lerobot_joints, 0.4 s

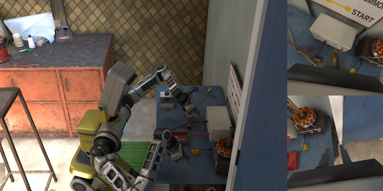R joints 85 45 -50 118 -105 103 49, 460 -167 970, 55 15 -82, 25 -97 0, 31. L joints 113 49 -90 117 -106 99 87, 476 226 949, 56 25 -79, 40 -92 0, 11. Torso joints 228. Base. Camera 521 -1236 2090, -19 80 -57, 98 21 -4
{"right_j1.pos": 85.4, "right_j2.pos": 45.4, "right_j3.pos": -49.9, "right_j4.pos": 118.0, "right_j5.pos": -105.0, "right_j6.pos": 103.1, "right_j7.pos": 48.8, "right_grip.pos": 28, "left_j1.pos": 113.4, "left_j2.pos": 49.1, "left_j3.pos": -90.2, "left_j4.pos": 117.0, "left_j5.pos": -106.5, "left_j6.pos": 98.6, "left_j7.pos": 87.1, "left_grip.pos": 10, "t1.pos": 227.6, "forward.pos": 0.0, "left.pos": 0.0, "turn_left.pos": 0.0}

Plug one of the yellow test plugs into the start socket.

{"right_j1.pos": 85.4, "right_j2.pos": 45.4, "right_j3.pos": -49.9, "right_j4.pos": 118.0, "right_j5.pos": -105.0, "right_j6.pos": 103.0, "right_j7.pos": 48.8, "right_grip.pos": 28, "left_j1.pos": 111.9, "left_j2.pos": 31.6, "left_j3.pos": -89.5, "left_j4.pos": 108.8, "left_j5.pos": -106.6, "left_j6.pos": 98.2, "left_j7.pos": 92.3, "left_grip.pos": 0, "t1.pos": 227.6, "forward.pos": -0.1, "left.pos": 0.0, "turn_left.pos": 0.0}
